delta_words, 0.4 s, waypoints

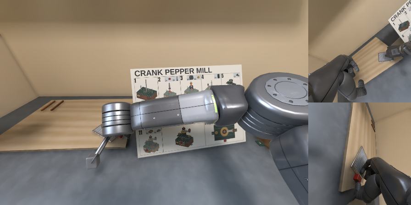R -130 344 325, 25 86 43, -87 0 50, 14, tips 17 27 107, 17 68 108, 6 43 74, -10 40 66, -22 39 60. L -315 62 179, -1 100 0, 0 0 -100, 14, tips 17 -27 106, 17 -68 108, 6 -44 74, -10 -40 66, -21 -39 59. Base. Head 0 17. Camera 365, 0 52 85, 100 0 0

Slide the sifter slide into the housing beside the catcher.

R down 2 close 7t501505500i500495500m500500500r500500500l500500500 L right 0 open 1t500500500i500500500m500500500r500500500l500500500 B500500500 E500501
